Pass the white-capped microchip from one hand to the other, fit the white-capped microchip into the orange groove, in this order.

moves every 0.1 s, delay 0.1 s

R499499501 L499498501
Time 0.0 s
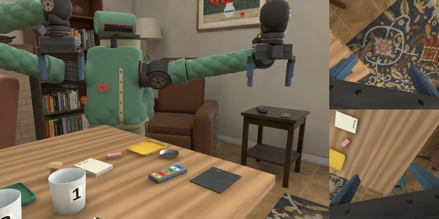C512 R417518447500600500400500502110e297482482 L582524446500600500600500498110e620499563

R499496501 L499495501
R499489501e504493497 L499488501e498488495
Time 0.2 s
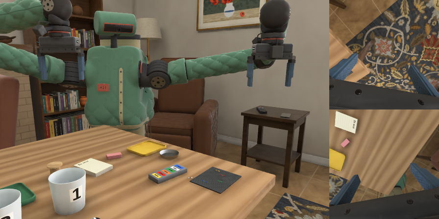C512 R417518447500600500400500502110e297482482 L582523446500600500600500498110e620499563

R499480501e504485497 L499480502e498480496
R499473502e504480497 L498473502e498474495
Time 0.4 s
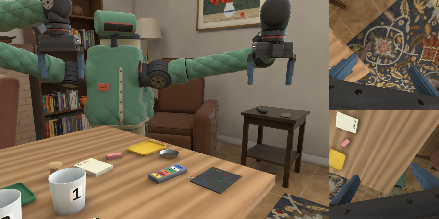C512 R417514447500600500400500502110e297479482 L582520446500600500600500498110e620495563

R499476502e504482496 L499475502e498476495
R499478501e504482496 L499477501e498476495
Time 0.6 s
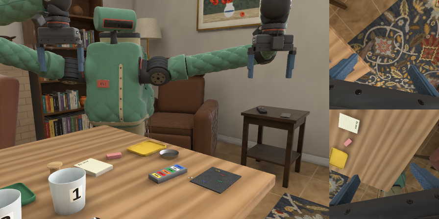C512 R417509447500600500400500502110e297474482 L582514446500600500600500498110e620491563

R499481501e504483496 L499479500e499477495
R499484501e503484496 L499483501e499477496
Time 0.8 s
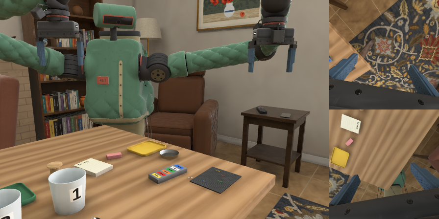C512 R417505447500600500400500502110e297470482 L582510446500600500600500498110e620487563

Re504491496
hold
